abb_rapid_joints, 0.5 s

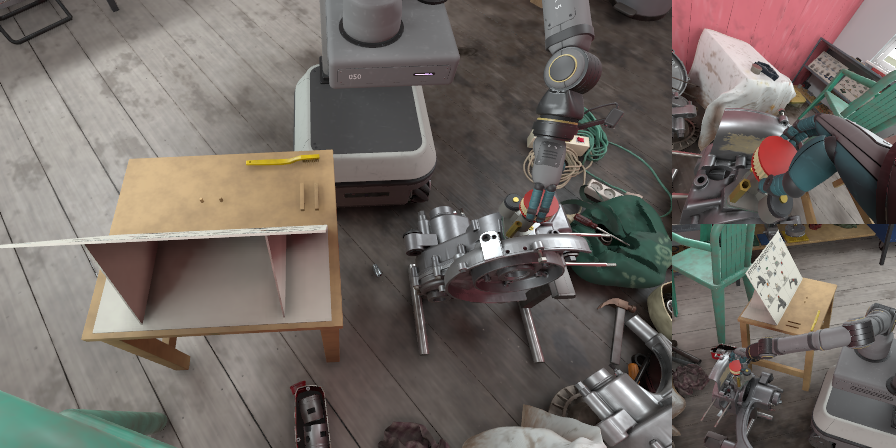R joints -82 61 -61 95 25 23 65, 538 260 519, 21 16 -97, 85 -52 10, 50, tips 12 8 105, 20 71 105, 5 71 105. Torso joints 180. Base. Camera 881 -108 1099, -48 1 -88, 4 100 -1
MoveAbsJ [-82.5,60.8,-61.1,94.7,25.2,23.0,65.4], vmax, fine, tool0;
g_MoveTo 50.2;
Set_thumb [12.3,8.3,104.7];
Set_index [19.8,71.1,105.2];
Set_middle [4.8,71.1,105.5];
Set_torso [180.1];
Set_base [0.0,0.0,0.0];

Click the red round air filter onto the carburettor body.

MoveAbsJ [-82.5,62.5,-61.2,93.9,25.0,23.6,66.1], vmax, fine, tool0;
g_MoveTo 35.7;
Set_thumb [17.2,55.2,86.8];
Set_index [17.8,46.8,100.4];
Set_middle [4.4,45.9,98.9];
